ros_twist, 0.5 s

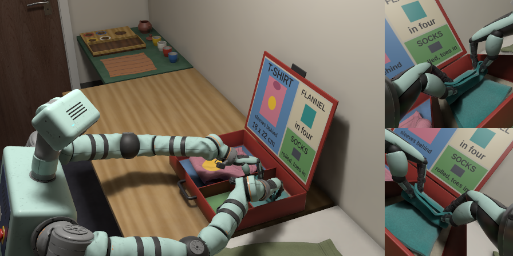R 793 -40 842, 30 31 -90, 93 12 35, 0, tips 13 31 105, 18 41 105, 3 42 106. L 788 46 842, 27 -44 -86, -93 12 -35, 0, tips 13 -30 105, 18 -41 105, 3 -41 107. Base. Camera 75 -1167 1882, 31 80 -51, 93 -38 -2

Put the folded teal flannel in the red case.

right_twist: {linear: {x: -0.016, y: 0.000, z: -0.019}, angular: {x: 0.00, y: 0.10, z: -0.01}}
right_gripper: {position: 0.000}
right_thumb: {thumb_x: 0.000, thumb_y: 0.000, thumb_z: 0.000}
right_index: {index_x: 0.000, index_y: 0.000, index_z: 0.000}
right_middle: {middle_x: 0.000, middle_y: 0.000, middle_z: 0.000}
left_twist: {linear: {x: -0.018, y: 0.002, z: -0.021}, angular: {x: 0.00, y: 0.08, z: 0.00}}
left_gripper: {position: 0.000}
left_thumb: {thumb_x: 0.000, thumb_y: 0.000, thumb_z: 0.000}
left_index: {index_x: 0.000, index_y: 0.000, index_z: 0.000}
left_middle: {middle_x: 0.000, middle_y: 0.000, middle_z: 0.000}
cmd_vel: {linear: {x: 0.000, y: 0.000}, angular: {z: 0.000}}
